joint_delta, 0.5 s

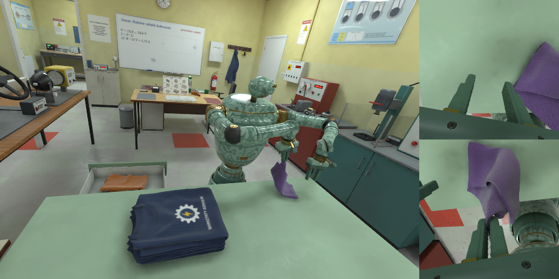R joints 101 4 -80 94 -115 103 58, 407 106 976, -13 26 -96, 0 -96 -26, 6. L joints 110 66 -108 118 -117 86 20, 461 289 874, 8 -10 -99, -14 -99 8, 42. Torso joints 245. Base. Camera 1165 -594 1459, -87 28 -41, 25 96 13

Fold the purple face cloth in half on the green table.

R477531491573476484545502 L500480470582446507498497 B500500500
